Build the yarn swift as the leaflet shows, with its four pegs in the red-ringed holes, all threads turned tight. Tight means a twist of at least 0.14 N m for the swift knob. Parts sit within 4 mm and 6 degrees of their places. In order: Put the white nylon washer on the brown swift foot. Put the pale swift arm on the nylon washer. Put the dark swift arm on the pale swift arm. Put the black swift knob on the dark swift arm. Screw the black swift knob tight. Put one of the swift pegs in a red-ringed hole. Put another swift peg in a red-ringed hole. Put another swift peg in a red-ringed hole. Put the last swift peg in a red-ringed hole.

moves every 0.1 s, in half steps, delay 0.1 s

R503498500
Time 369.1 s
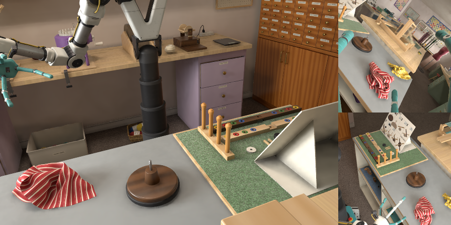C527 R368570468573509432434484427175t500404700i583548700m417548700e372581589

B501505500
B504516500
B508531500
B511544500
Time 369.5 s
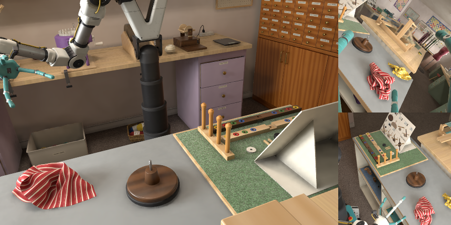C527 R372571468573508432434484427175t500404700i583548700m417548700e379582590

B513552500
B514552500
B512546500
B509535500
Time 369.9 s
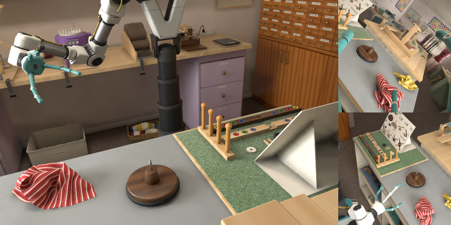C527 R397569471573509432434483427175t500404700i583548700m417548700e397582592

B506520500
hold
hold
hold
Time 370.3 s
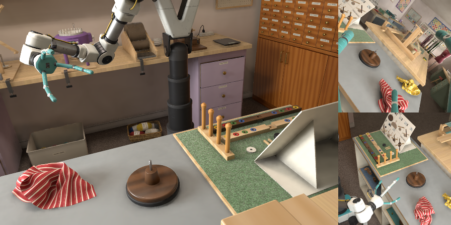C527 R403570471573509432434484427175t500404700i583548700m417548700e406581591

hold
hold
hold
hold
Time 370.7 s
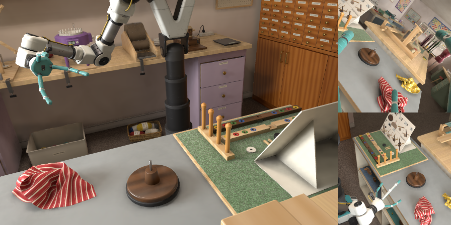C527 R401570470573508432434484427175t500404700i583548700m417548700e406581591

hold
hold
hold
hold
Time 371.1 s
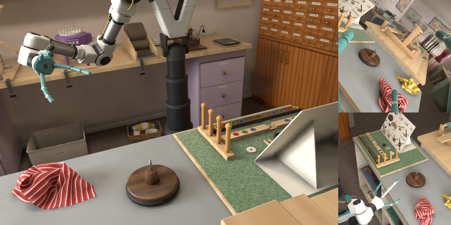C527 R403570471573509432434484427175t500404700i583548700m417548700e407581592

hold
hold
hold
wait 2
R503496500e491508495
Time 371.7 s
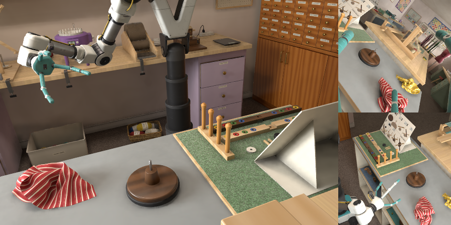C527 R403570471573509432434484427175t500404700i583548700m417548700e406581592

Re491514495
Re488520495
Re487524494
Re484528494
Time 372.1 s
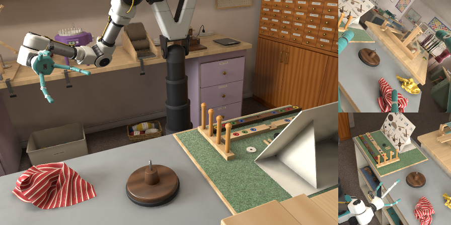C527 R403570471573509432434484427175t500404700i583548700m417548700e406583592

Re482530493
Re481534495
Re479536493
Re479540493
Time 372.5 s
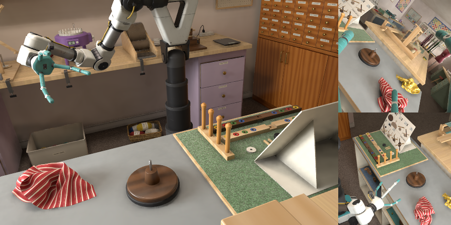C527 R403570471573509432434484427175t500404700i583548700m417548700e403589592

Re479540491
Re479540491
R503496500e478538489
Re478538489
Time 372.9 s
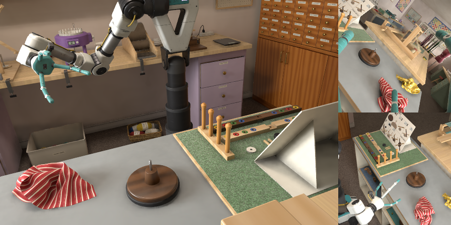C527 R403570471573509432434484427175t500404700i583548700m417548700e401594591

Re478538489
Re478538489
Re479538488
Re479538488
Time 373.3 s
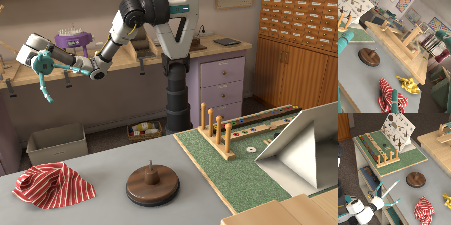C527 R403570471573509432434484427175t500404700i583548700m417548700e397600590

Re480538486
Re480536486
R502498501e480534486
Re482530488
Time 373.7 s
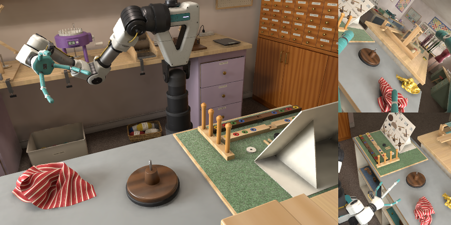C527 R403570471573509432434484427175t500404700i583548700m417548700e394607589

R503500500e485526487
Re488520490
hold
Re494510492
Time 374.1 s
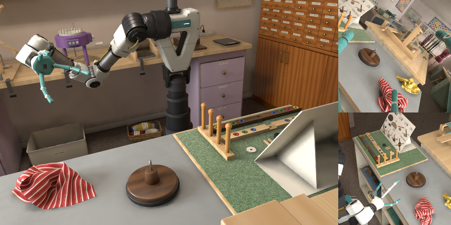C527 R403570471573509432434484427175t500404700i583548700m417548700e392610588

hold
hold
hold
hold
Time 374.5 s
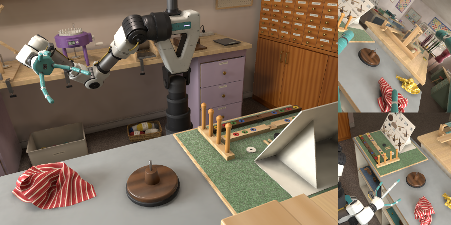C527 R403570471573509432434484427175t500404700i583548700m417548700e391612587

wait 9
R521508487503496497500t500503500i498499500m502499500
R545520470504490493500t500508500i493496500m507496500
R580534447507484488500t500512500i490494500m510494500
R609542431510478485500t500511500i490494500m510494500
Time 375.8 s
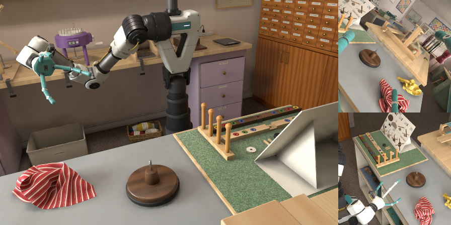C527 R405571469574508433435485426172t500408700i580546700m420546700e391612586

R632540425511474483500t500511500i491495500m510495500
R646534424511470486500t500511500i490495500m510495500
R655524428510468488500t500511500i491495500m509495500e478498423
R661516433510468490500t500511500i491494500m509494500
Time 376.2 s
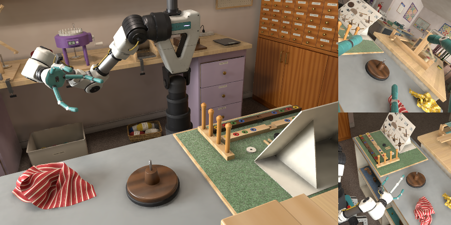C527 R427578457584504446447496416138t500425700i565538700m435538700e390614574

R665506444508468494500t500511500i491494500m509494500
R669498453508468496500t500511500i490494500m510494500
R671490462506468499500t500511500i490495500m510495500
R672484468504468501500t500511500i490495500m510494500
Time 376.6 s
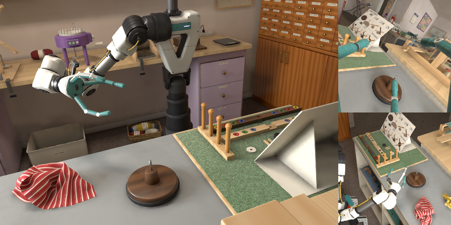C527 R454579449593503463463502407110t500439700i554531700m447531700e386611559

R671478478503470505500t500511500i490494500m510494500e479454384
R672474486502470507500t500512500i490494500m510494500e481442378
R673470498500470510500t500512493i490494497m510494496
R671468506498470512500t500512483i490494487m510494486
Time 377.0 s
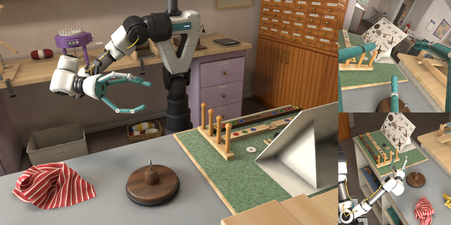C527 R482576446598505480480503402081t500454700i541524700m459524700e383603539

R665466517497470516500t500512471i490494477m510494476
R657466523496472517500t500510476i490494472m510495473
R655468532493474521500t500504499i494497498m505497498e549468375
R657468542492474522500t500499500i501501499m499501499e577492372
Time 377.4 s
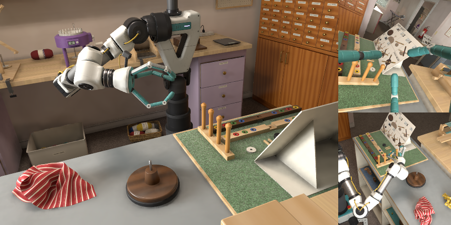C527 R505573449599512495495502400050t500469672i528516677m473516676e384594523

R663468551488474527500t500500498i500500498m500500498e598498368
R666472562485472531500t500509491i489494489m511494489
R664480571481474539500t500517491i479488487m520488488
R661490581477476543500t500500498i501501496m499501496
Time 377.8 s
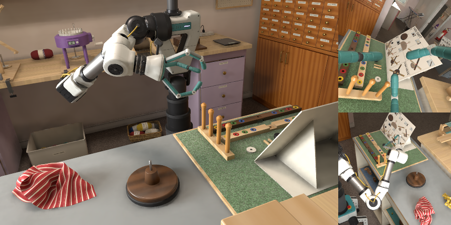C527 R530570456596526509510497401043t500472670i524514672m476514672e398593502

R650504585472480550500t500496500i506503499m495503499
R639520586465484554500t500490502i513507502m488507502
R614538576460490558500i505503500
R588550563457496558500
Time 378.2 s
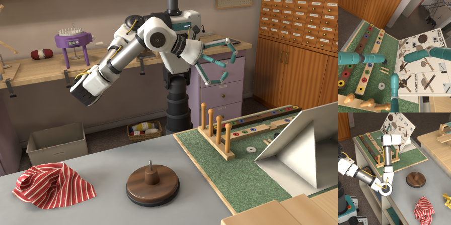C527 R554572469585551516525489404039t500474667i522513668m478513667e421587482

R556560539454502556500
R528564516453506554500
R502564491452512551500e562442468
R480560471452516549500e540444476
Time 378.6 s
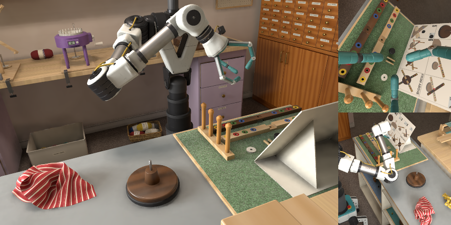C527 R564585475562579499532473409044t500471668i525515668m475514668e443575470

R464552455454518543500
R455540450459518537500
R457528454467516527500
R464518462475512521500
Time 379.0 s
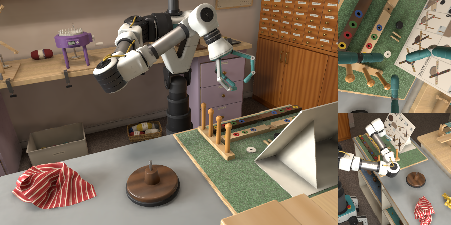C527 R557594467541587474532459414044t500471668i525515668m475514668e447569468

R476510475484508513500
R487504487
hold
hold
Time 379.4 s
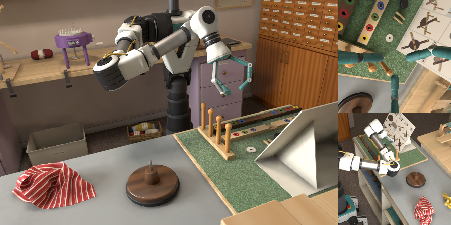C527 R552596462534587465531454417044t500471668i525515668m475514668e446568468

R500498503
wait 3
R502498504
R503496505
hold
R503496505
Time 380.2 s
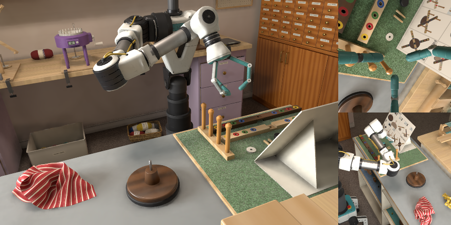C527 R552596462534587464531454417044t500471668i525515668m475514668e447567468

hold
hold
Re490492500
Re484466497
Re473438496
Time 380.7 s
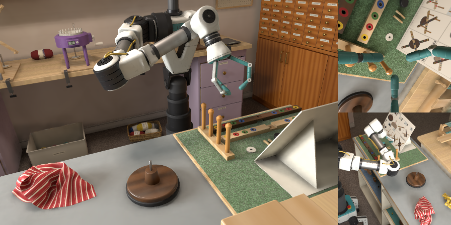C527 R553595462533587464531454417044t500471668i525515668m475514668e446566467

Re470420496
Re466412498
Re470410501
Re471408504
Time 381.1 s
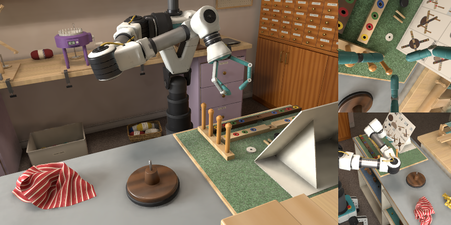C527 R553595462533587464531454417044t500471668i525515668m475514668e443556467

Re475408508
hold
R500498503e485460506
hold
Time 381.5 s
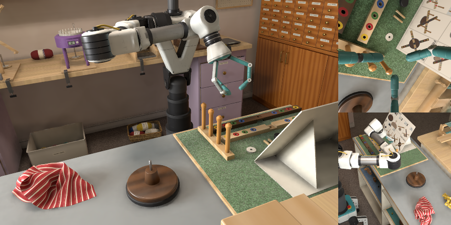C527 R553595462533587464531454417044t500471668i525515668m475514668e440541467

hold
hold
hold
R515514489502500504500
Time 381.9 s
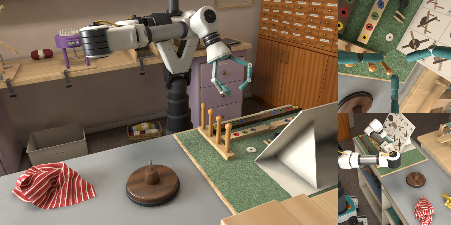C527 R553596462534587464531454417044t500471668i525515668m475514668e440540467

R529534475505500507500
R547570456508500509500
R559598445511498512500
R560618443519498518500e577546488
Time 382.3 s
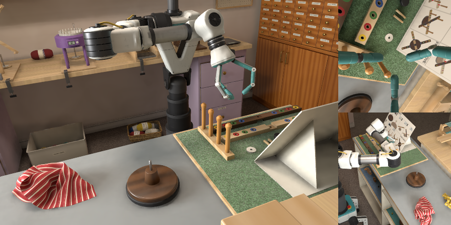C527 R557602458530589467533458415044t500471668i525515668m475514668e447544466

R557622446527498527500
R547610456534498534500
R538592467539498537500
R526578478537500533500
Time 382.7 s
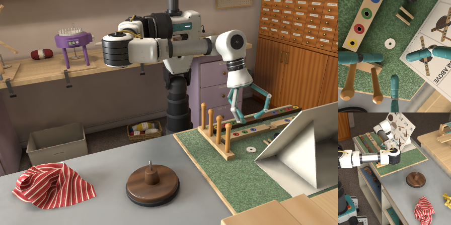C527 R564620450519596479538473412044t500471668i525515668m475514668e459548465

R519568487533500530500
R511556493522500521500
R506542499
R502526501
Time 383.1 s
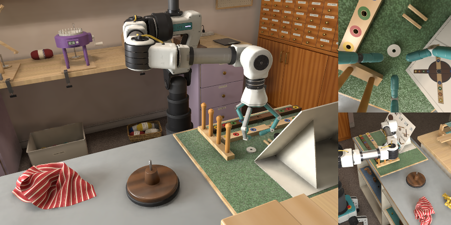C527 R566633448501600499541499409044t500471668i525515668m475514668e476553466

hold
hold
hold
hold
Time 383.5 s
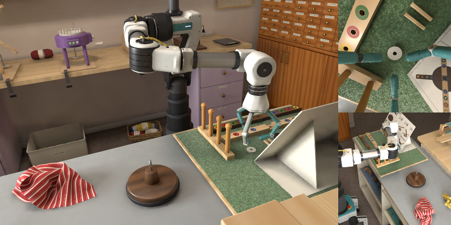C527 R566636448500600500541500409044t500471668i525515668m475514668e476554466

R503522503
R503544503e507520504
R503558503
R503556503
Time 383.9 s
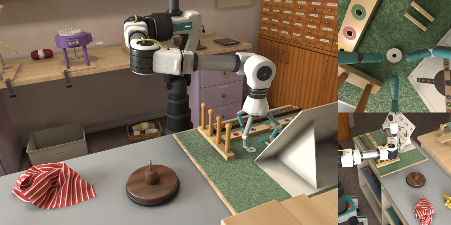C527 R567640448500600500541500409044t500471668i525515668m475514668e477555467

R502546504
R502534504
R500520503
R500510503
